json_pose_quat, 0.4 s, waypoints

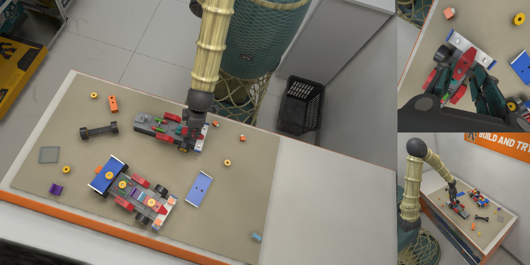R 569 -131 126, 0 -1 -100, 96 28 0, 40. Base. Camera 1020 -96 1083, -42 -1 -91, -26 96 11
{"arm": {"position": [0.569, -0.131, 0.126], "rotation": [0.002, 0.598, 0.801, -0.005], "gripper": 0.040}, "base": [0.000, 0.000, 0.000]}

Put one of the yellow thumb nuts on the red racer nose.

{"arm": {"position": [0.584, -0.086, 0.134], "rotation": [0.003, 0.383, 0.924, -0.002], "gripper": 0.055}}
